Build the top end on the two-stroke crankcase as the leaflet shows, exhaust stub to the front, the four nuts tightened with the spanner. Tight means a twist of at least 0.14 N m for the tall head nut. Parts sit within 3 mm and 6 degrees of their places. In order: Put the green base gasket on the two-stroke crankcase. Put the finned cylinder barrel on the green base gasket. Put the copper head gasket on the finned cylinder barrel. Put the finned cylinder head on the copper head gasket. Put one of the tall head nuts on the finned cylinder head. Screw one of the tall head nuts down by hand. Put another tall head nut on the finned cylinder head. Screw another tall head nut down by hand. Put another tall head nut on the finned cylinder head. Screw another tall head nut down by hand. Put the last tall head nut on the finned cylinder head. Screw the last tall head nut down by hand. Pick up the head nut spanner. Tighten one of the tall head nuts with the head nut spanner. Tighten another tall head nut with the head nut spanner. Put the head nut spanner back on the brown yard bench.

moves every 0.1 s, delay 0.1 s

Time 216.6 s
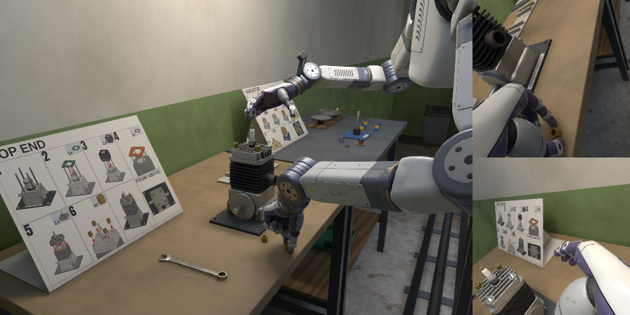C517 R528554538484557419402500519096t515480619i521614620m504615621r487615618l472612597e640531590 L532613449500600500516500401006t515468624i516437625m506456574r490460566l479461559e578540361

Lt499495500i500504500
Li500504500
Lt500499500i500501500
Lt501495498i501505498m500500499
Lt502490497i502510497m500500497r500500497l501499498
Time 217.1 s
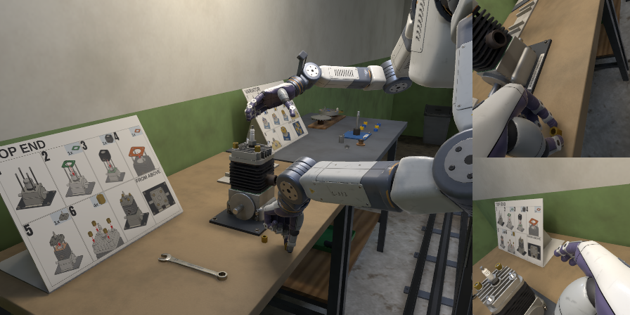C517 R528554538484557419402500519096t515480619i521614620m504615621r487615618l472612597e640531590 L532613449500600500516500401002t515465625i516440625m506456574r490460566l479461559e578540361

Lt501487495i502512495
Li502512496m500500497r500500497l501499497
Lt501487496m500500497r500500497
Lm500500497r500500497l500500498
Lm500500497r500500497l500500498
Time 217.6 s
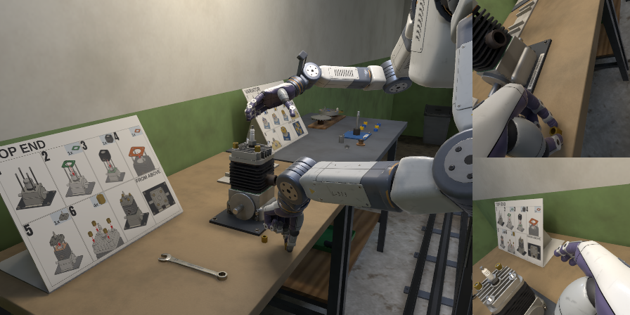C517 R528554538484557419402500519096t515480619i521614620m504615621r487615618l472612597e640531590 L532613449500600500516500401000t515464624i516441625m506456570r490460561l479460556e578540361

hold
L500498500m500500497r500499497l500499498
L500489500
L499477501e500495495
L498464505t502488496m500500497r500499498l500499498
L497454509
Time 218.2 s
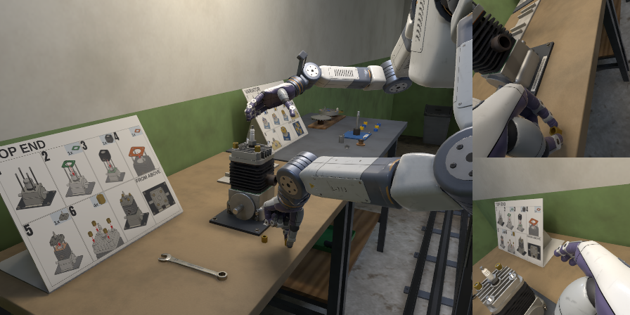C517 R528554538484557419402500519096t515480619i521614620m504615621r487615617l472612597e640531590 L531607449500600500516500401000t515464624i516441625m506456566r490459558l478459553e578538360

L495448513
L494446514m500499498r499499499
L493445516
L494445516
L494445516
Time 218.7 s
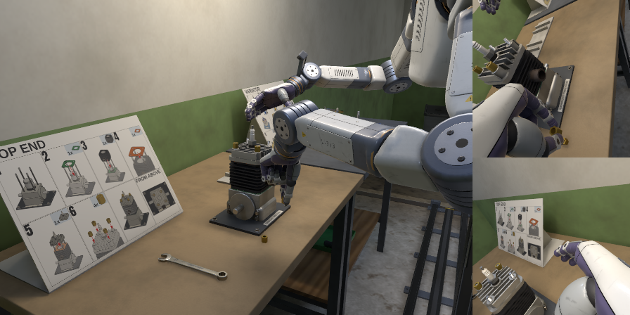C517 R528554538484557419402500519096t515480619i521614620m504615621r487615618l472612597e640531590 L529580456499600500516500401001t515464624i516441625m506455562r490458556l478458551e569535361

L494444516
L494445516
L494446517500501500500
L491451524500505500500
L487459532500509500500
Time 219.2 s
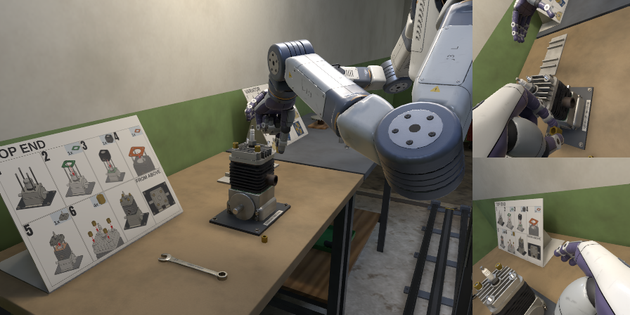C517 R528554538484557419402500519096t515480619i521614620m504615621r487615617l472612597e640531590 L526553464499600500515500401001t515464624i516441625m506455562r490458556l478458551e553533371

L484475540500514499500
L482489544500518499500
L482498547500520500500e472499553
L482500546500520500500
L483500546501520500500
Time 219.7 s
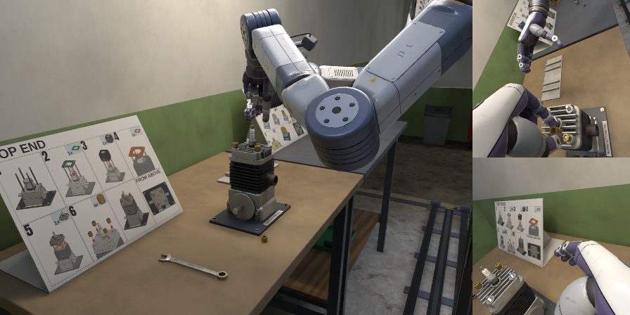C517 R527554538484557419402500519096t515480619i521614620m504615621r487615618l472612597e640531590 L518544485500600500487500401001t515464624i516441625m506455562r490458556l478458551e537531396

L483501544501520500500
L485507540501519501500
L487514533500519501500
L491524522500517501500
L495529511500515500500
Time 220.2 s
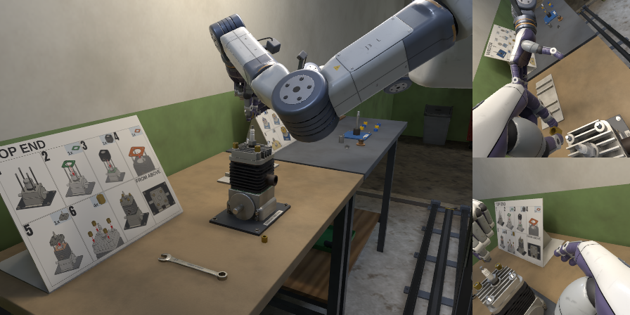C517 R528554538484557419402500519096t515480619i521614620m504615621r487615618l472612597e640531590 L511548505500600500454500411001t515464624i516441625m506455562r490458556l478458551e531526418

L498529504501511500500
L500523500501508500500
L500514499
L500505500500502501500
hold
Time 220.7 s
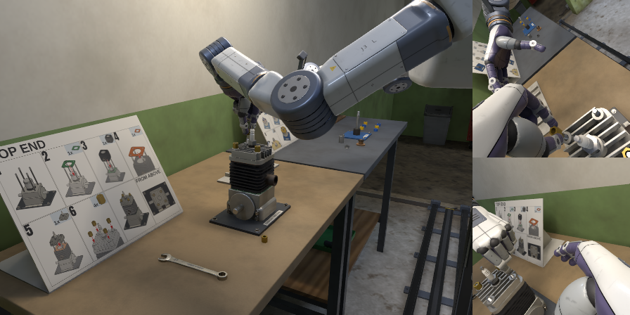C517 R528554538484557419402500519096t515480619i521614620m504615621r487615618l472612597e640531590 L510559506500600501442501419001t515464624i516441625m506455562r490458556l478458551e532528421

hold
hold
L500501499
L500502499
L500503499t503488496r500499500
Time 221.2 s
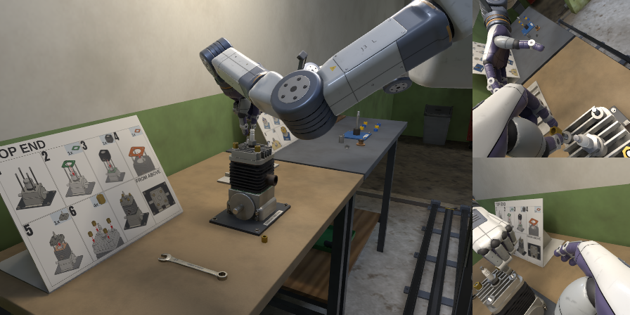C517 R528554538484557419402500519096t515480619i521614620m504615621r487615618l472612597e640531590 L510559506500600501441500419001t515464624i516441625m506455562r490458556l478458551e532528421

L499503499
L499504499
L500504499
L500505499
L500505500
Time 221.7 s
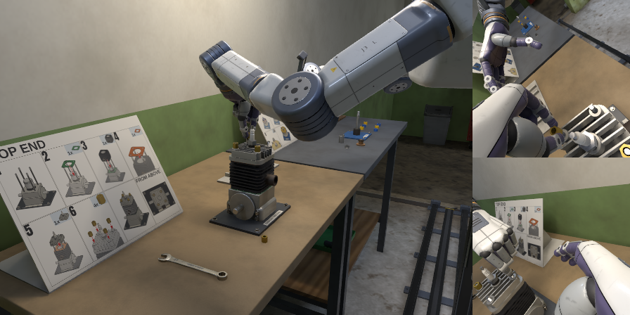C517 R528554538484557419402500519096t515480619i521614620m504615621r487615618l472612597e640531590 L510561506500600501441500419001t517464624i516441625m506455562r490457556l478458551e532529420

L500506500
L500506500
L500505500
hold
L500500500
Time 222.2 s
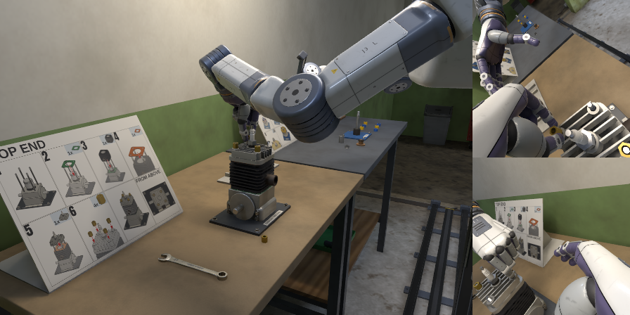C517 R528554538484557419402500519096t515480619i521614620m504615621r487615617l472612597e640531590 L510563506500600501441500419001t517464624i516441625m506455562r490457556l478458551e533529420

hold
L500500500
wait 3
Lt500491497i501509497m500500501r500500501l500500501
Lt500501500i500499500m500500502
Lt500505500i500495500m500500503r500501502l500501502
Lt501504500r500501502
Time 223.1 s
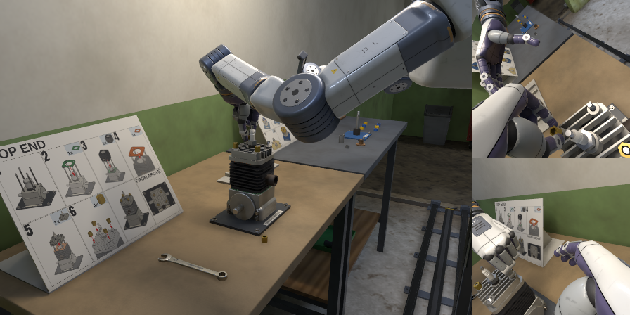C517 R528554538484557419402500519096t515480619i521614620m504615621r487615618l472612597e640531590 L510563506500600501441500419003t516465624i516439625m506455564r490458557l478459552e533529420

Li499497500m500500502r500501502l501501502
Lt501501500m500501502r500500502
Lr500500502l501500502
Lt501497499i500504499m500500502
Lt500491498i501509498r500500501
Lt500486497i502514497r500500501
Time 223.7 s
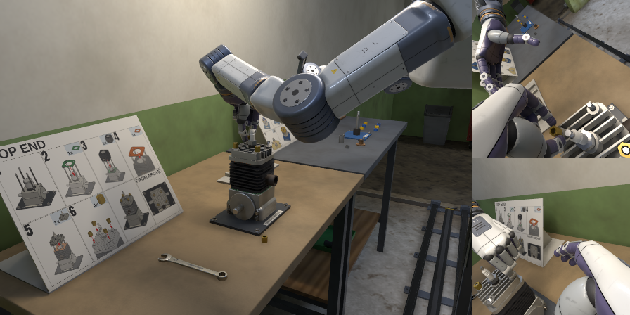C517 R528554538484557419402500519096t515480619i521614620m504615621r487615618l472612597e640531590 L510563506500600501441500419003t518465623i516439625m506456567r490459561l479459555e533529420

Lt497488497i502513497
Lm500500501
Lt498489497i503512496l500500501
Lt498488497i503512496
L500501500t498487497i504513496
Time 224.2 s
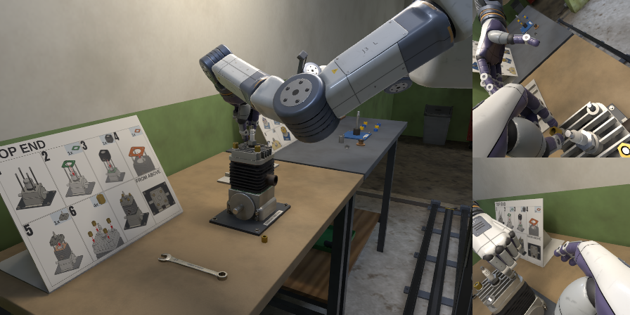C517 R528554538484557419402500519096t515480619i521614620m504615621r487615617l472612597e640531590 L510563506500600501441500419001t516464624i518441625m506455568r490459562l478459556e533529420

Lt498486496
Li502513496r500500501
Lt500485496i501513496
hold
Lt497497500i502502500
